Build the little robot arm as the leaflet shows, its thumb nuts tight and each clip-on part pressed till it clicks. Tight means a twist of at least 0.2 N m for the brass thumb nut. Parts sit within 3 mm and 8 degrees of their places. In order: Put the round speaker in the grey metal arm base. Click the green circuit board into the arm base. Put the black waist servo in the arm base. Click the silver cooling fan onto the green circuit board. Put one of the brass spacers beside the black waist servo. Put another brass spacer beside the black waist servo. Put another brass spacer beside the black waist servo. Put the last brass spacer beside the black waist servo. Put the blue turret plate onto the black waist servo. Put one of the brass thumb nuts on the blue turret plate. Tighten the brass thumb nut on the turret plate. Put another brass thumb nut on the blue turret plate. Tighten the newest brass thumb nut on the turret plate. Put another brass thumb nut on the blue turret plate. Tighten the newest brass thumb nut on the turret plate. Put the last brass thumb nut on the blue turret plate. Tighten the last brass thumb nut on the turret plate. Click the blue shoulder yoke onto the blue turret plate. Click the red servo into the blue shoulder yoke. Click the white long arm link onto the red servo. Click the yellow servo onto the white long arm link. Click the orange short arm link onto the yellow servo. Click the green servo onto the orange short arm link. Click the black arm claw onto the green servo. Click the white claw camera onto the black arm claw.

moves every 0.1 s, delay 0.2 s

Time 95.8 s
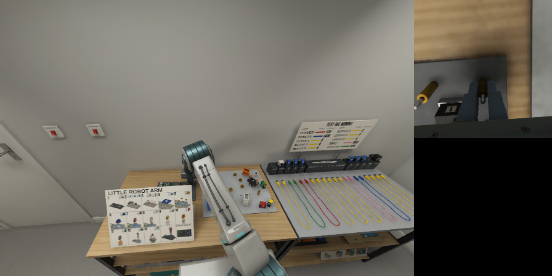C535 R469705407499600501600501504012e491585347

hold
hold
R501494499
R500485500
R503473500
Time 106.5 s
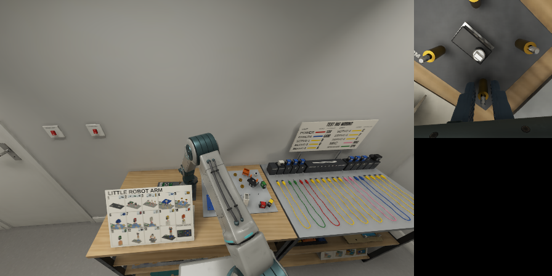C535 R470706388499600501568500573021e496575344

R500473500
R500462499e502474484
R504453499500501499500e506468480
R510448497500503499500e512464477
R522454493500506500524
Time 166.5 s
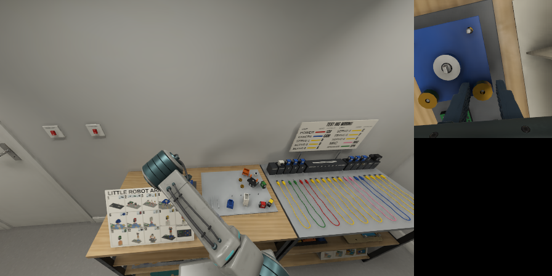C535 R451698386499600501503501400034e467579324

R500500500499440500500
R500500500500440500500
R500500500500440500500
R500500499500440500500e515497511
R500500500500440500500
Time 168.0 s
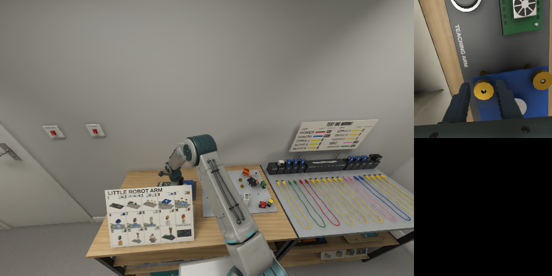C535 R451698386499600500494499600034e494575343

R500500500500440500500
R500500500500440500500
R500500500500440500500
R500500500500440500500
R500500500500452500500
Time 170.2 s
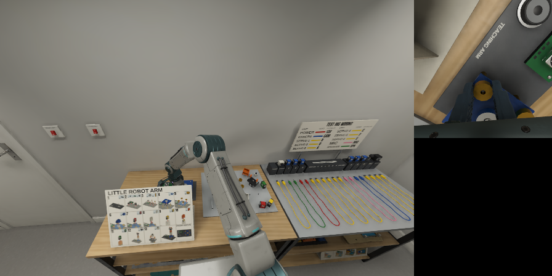C535 R451698386499600500439499579024e500577348

R501500499500564499500
R501500499500564499500
R501499499500564500500
R501499499500565500500e477498485
R501499499500565500500
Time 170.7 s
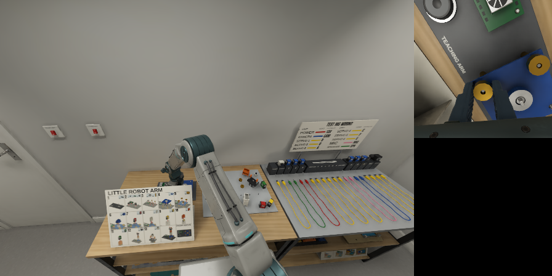C535 R451698387499600500545500589024e491575341

R501499499500564500500
R501499499500564500500
R501499499500564500500
R501499499500564500500
R501499499500564500500
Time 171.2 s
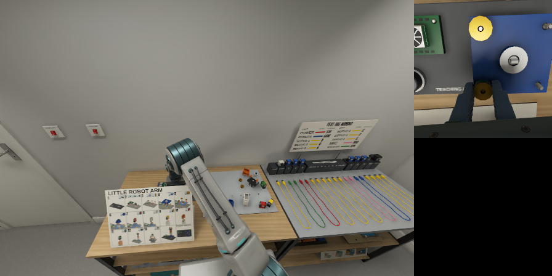C535 R451699386499600500600501498024e480575334

R501499499500564500500
R501499499500564500500
R501499499500564500500
R501498499500564500500
R501498500500564500500
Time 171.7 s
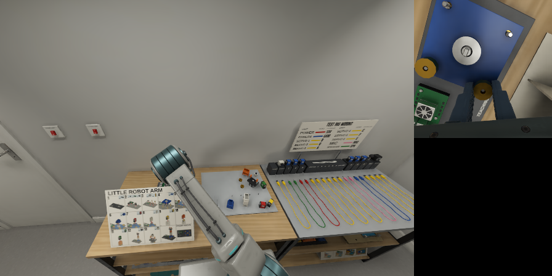C535 R451699386499600501541501409024e471578327

R501498500500560500500
R501498500500539500500
R501498500500516500500
hold
hold
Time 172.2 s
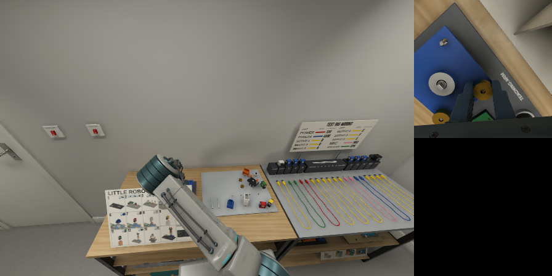C535 R451699386499600501446500416024e463582321

R501498500500500500511
hold
hold
R500500499
R500501499500496499500
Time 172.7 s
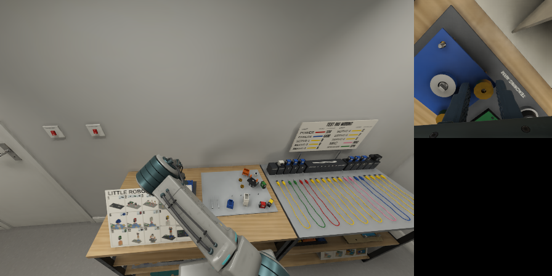C535 R451698387499600501443500418035e463582321

R500500499500476499500
R500500500500455500500
R500500500500442500500
R501500500499440500500
R500500499499440500500
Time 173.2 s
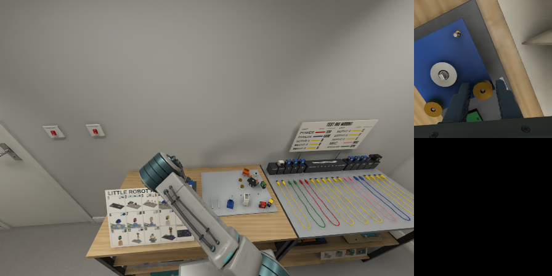C535 R451699386499600501481501402035e465580323

R500500500500440500500
R500500500500439500500
R500500500500439500500
R500500500499440500500
R500499500499440500500e516497511
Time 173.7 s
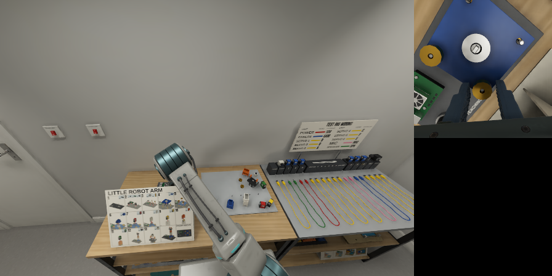C535 R451699386499600501577501436035e474576330

R500499500500440500500
R500500499500440500500
R500500500500440500500
R500500500499440500500
R500500500499440500500
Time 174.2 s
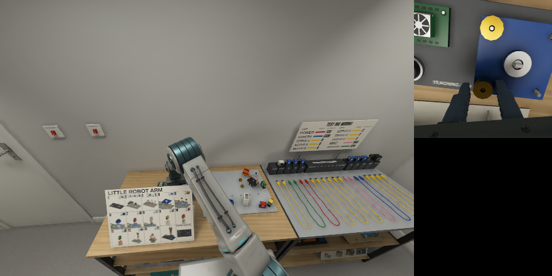C535 R451698386499600501594500535035e482574336

R501501500500440500500
R500500500500440500500
R500500500500440500500
R500500500500440500500
R500500500500440500500
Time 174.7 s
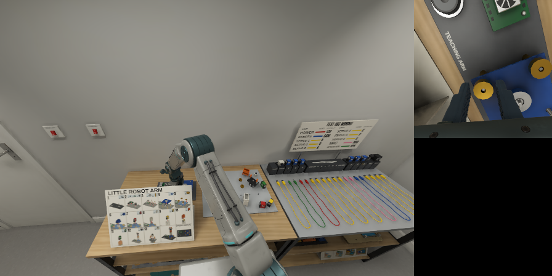C535 R451698386500600500515500599035e492575342

R500500500500440500500
R500500500500440500500
R500500500500440500500
R500500500500440500500
R500500500500440500500
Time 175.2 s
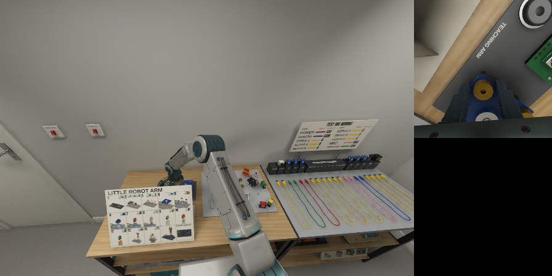C535 R451698386500600501422499562035e501578348

R500500499500444500500
R500500500500463500500
hold
R500500500500497500500
hold
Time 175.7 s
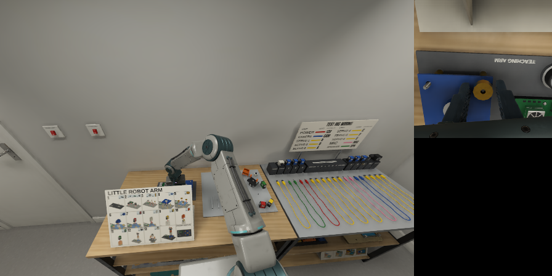C535 R451698386499600501402500482035e509582353

hold
R500500500500501500466
hold
hold
hold
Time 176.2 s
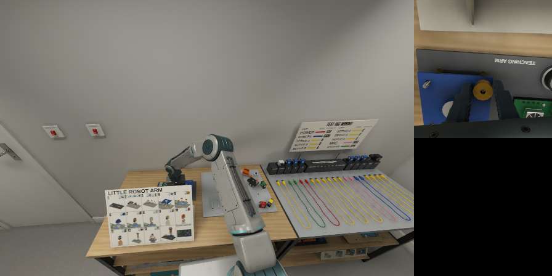C535 R451698386499600501402500481024e509582353

R500500500500513500500
R500500500500537500500
R500500500500556500500
R500500500500564500500
R501500500500564500500
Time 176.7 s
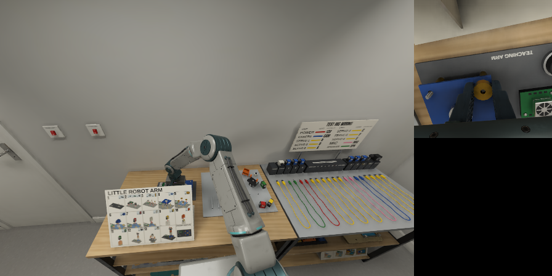C535 R451698386500600501401499514023e507581352

R501500500500564500500
R501500499500564500500
R501500499500565500500
R501500499500564500500
R501500499500564499500
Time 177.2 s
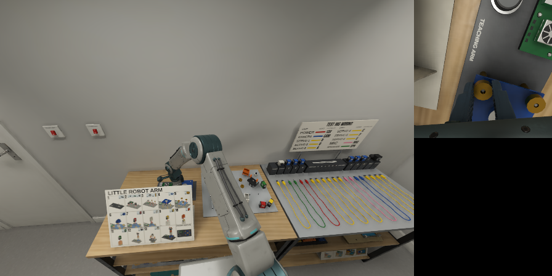C535 R451698386499600500470500595023e498577346

R501500499500564499500
R501500499500564499500
R501500499500564500500
R501499499500564500500
R501499499500564500500
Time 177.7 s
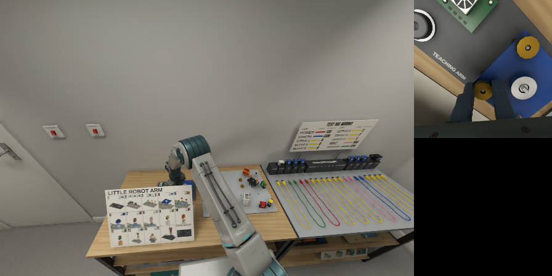C535 R451698387499600500573500569023e489575340

R501499499500564500500
R501499499500564500500e477503484
R501499499500564500500
R501499499500565500500
R501499499500565500500
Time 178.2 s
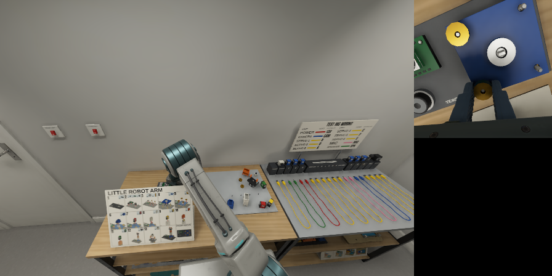C535 R451699387499600501593501464023e479575333

R501499499500564500500
R501499499500564500500
R500499499500564500500
R500498499500564500500
R500498500500550500500
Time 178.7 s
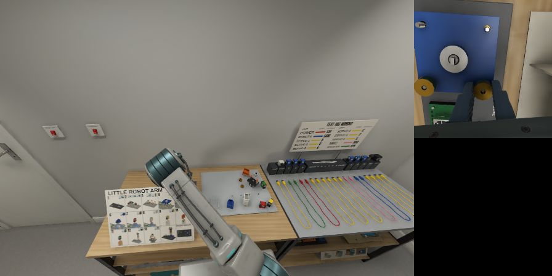C535 R451699386499600501507501400023e469578326

R500498500500527500500
hold
hold
hold
hold
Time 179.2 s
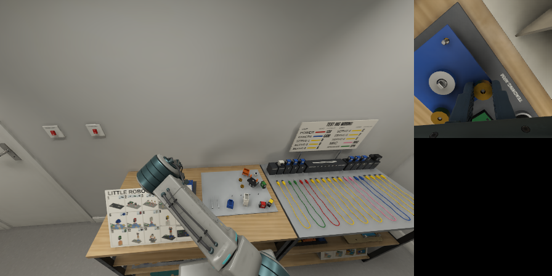C535 R451699386499600501452500412023e463582321

hold
R501497500
hold
hold
R500497500500500500511
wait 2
R501500499
R501501499500487500500
R501500499500465500500
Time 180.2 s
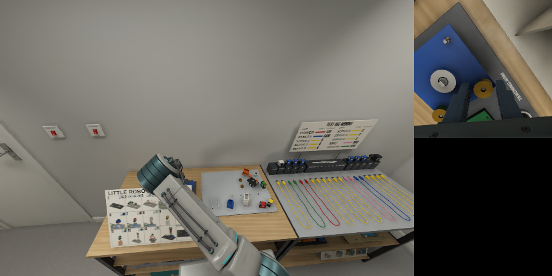C535 R451698387499600501452500412034e463581321

R500500500500447500500
R500500500500441500500
R500500500500440500500
R500500500500440500500
R500499500500439500500
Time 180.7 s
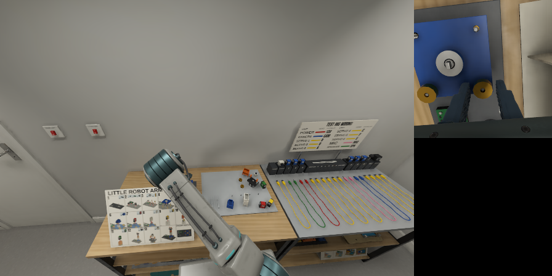C535 R451698386499600501512501401034e468578325

R500500500500439499500
R501500500500440499500
R500500500499440500500
R500500500499440500500
R500500500500440500500
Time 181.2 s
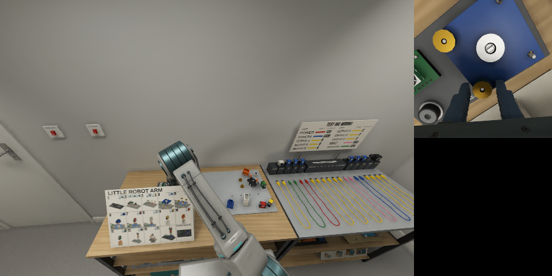C535 R451698386500600501593501462034e477575332

R500500499500440500500
R500500499500440500500
R501500500499440500500
R500500500499440500500
R500500500500440500500
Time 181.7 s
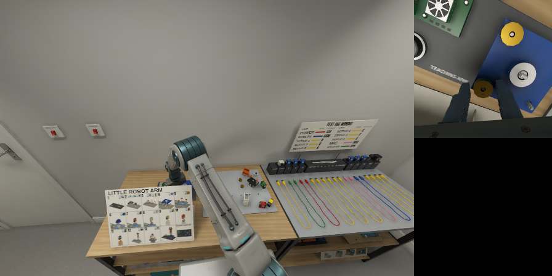C535 R451698386499600501578500562034e486574338

R500500500500440500500e515502509
R500500500500440500500
R500500500500440500500
R500500500500440500500
R500500500500440500500
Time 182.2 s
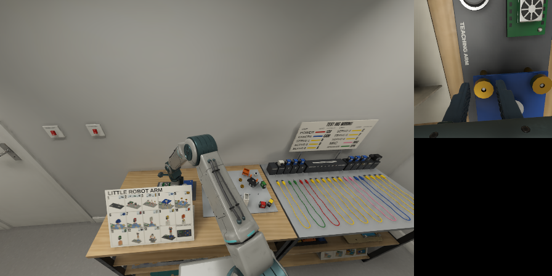C535 R451698386500600500484500599034e495575344

R500500500500440500500
R500500500500440500500
R500500500500440500500
R500500500500440500500
R500500500500452500500
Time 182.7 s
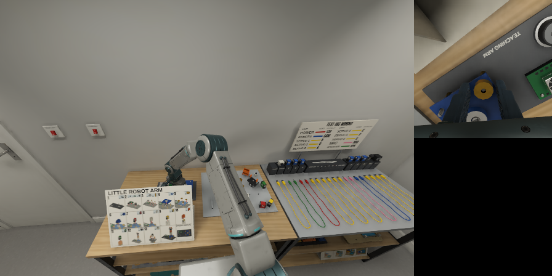C535 R451698386500600501406499535034e504579350

R500499500500475500500
hold
hold
R500500500500500500500
hold
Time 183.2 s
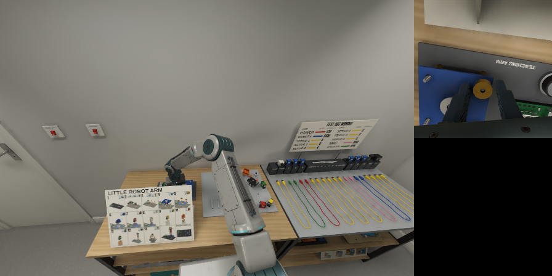C535 R451698386499600501404500472034e510582353

hold
hold
hold
R501501500
R501502500
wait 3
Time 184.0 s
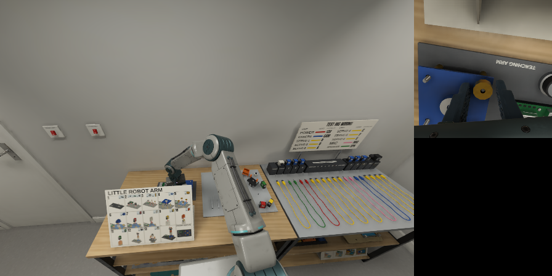C535 R451698386499600501404500472034e510582353

R500500500500500500466
hold
hold
hold
R500500500500514500500
R500500499500537500500
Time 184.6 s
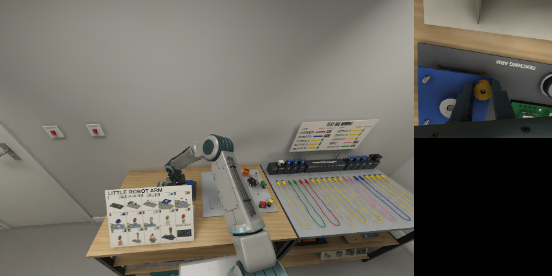C535 R451698386499600501404500472023e510582353

R500500499500556500500
R501500499500563500500
R501500499500564500500
R501500499500564500500
R501500499500564500500
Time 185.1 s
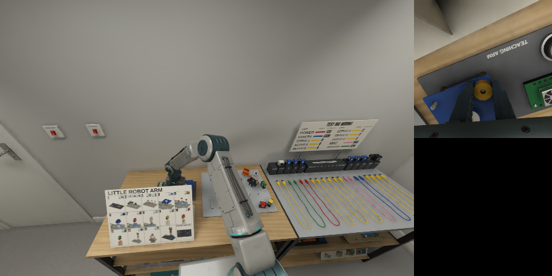C535 R451698386500600501407499537023e504579350

R501499499500565500500
R501499499500565500500
R502499499500564500500
R502499499500564500500
R502499499500564500500
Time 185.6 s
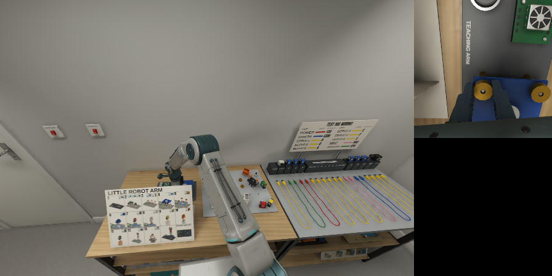C535 R451698386499600500493500600023e495576344

R502499499500564499500
R502499498500564499500
R502499498500565499500
R501499498500565500500
R501499498500564500500
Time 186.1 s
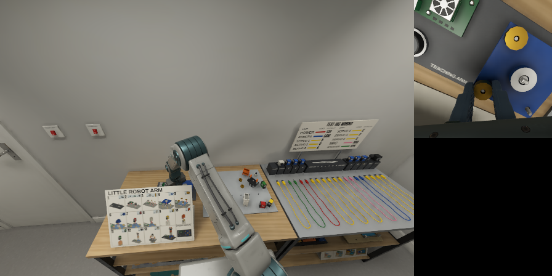C535 R451699387499600501587501550023e485574338

R501499498500564500500
R501499498499564500500
R501499499500564500500
R501498499500564500500
R501498499500565500500
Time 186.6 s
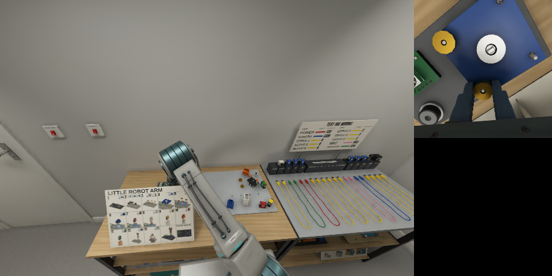C535 R451699386499600501582501443023e476576331

R501498499500565500500
R501498499500564500500
R501498499500550500500
R501498499500527500500
hold
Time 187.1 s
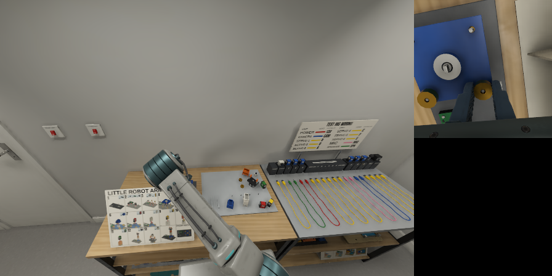C535 R451699386499600501484501401023e467580324

hold
hold
R501498500500499500511
hold
hold
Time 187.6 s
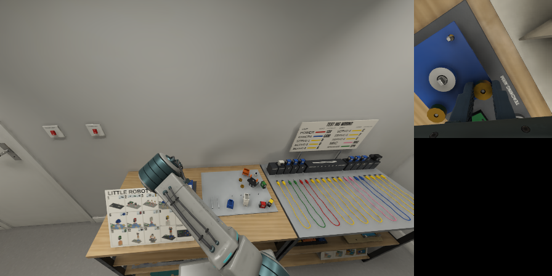C535 R451699386499600501461500408023e465581322

hold
R500500499500487500500
R500500499500465500500e506496505
R500500500500447500500
R500500500500440500500
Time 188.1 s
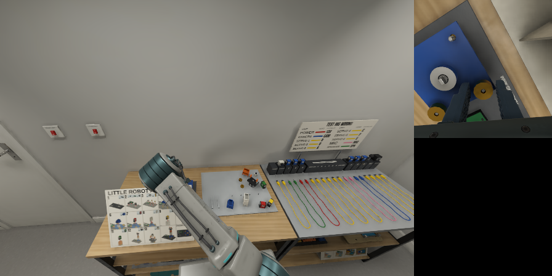C535 R451698386499600501467500406034e465580323

R501500500500439500500
R501500500500438500500
R500500500500438500500
R500500500500439500500
R500500500500439500500
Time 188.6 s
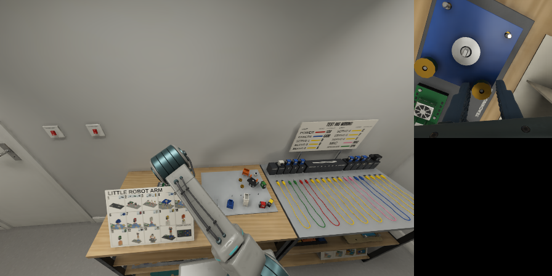C535 R451699386499600501561501421034e472577329

R500499500500439500500
R500500500500439499500
R500500500500440499500
R500500500499439500500
R500500500499439500500
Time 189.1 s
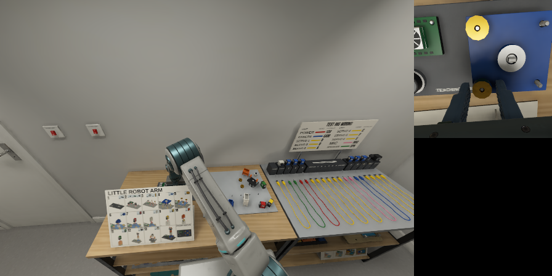C535 R451698386499600501599501517034e482574335

R501500500500439500500
R500500499500439500500
R500500500500439500500
R500500500500440500500
R500500500500440500500
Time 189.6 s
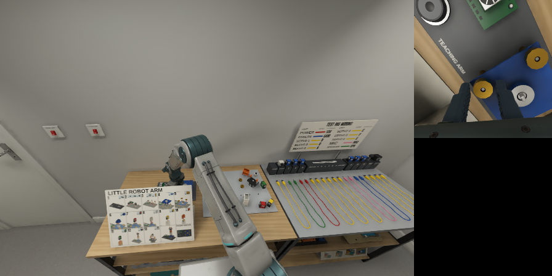C535 R451698386500600501533500595034e491575342

R500500500500439500500
R500500500500439500500
R500500500500439500500
R500500500500452500500
R500500500500475500500
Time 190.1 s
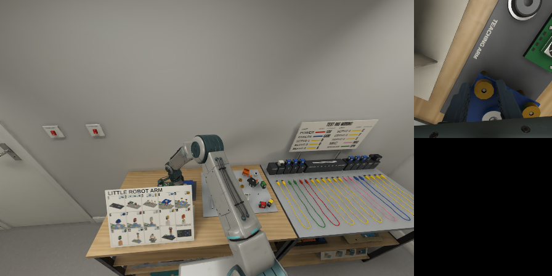C535 R451699386499600501433499574034e501577348

R500500500500493500500
hold
hold
R500500500500500500466
hold
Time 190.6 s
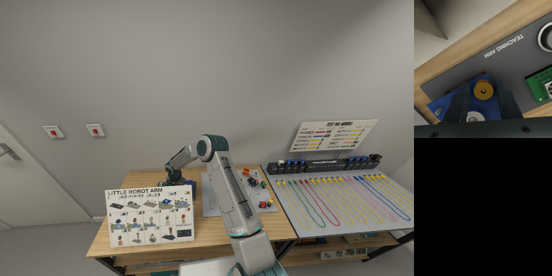C535 R451698386499600501408499539034e505579350

hold
hold
R501500499500513500500
R501500499500535500500
R501500499500552500500
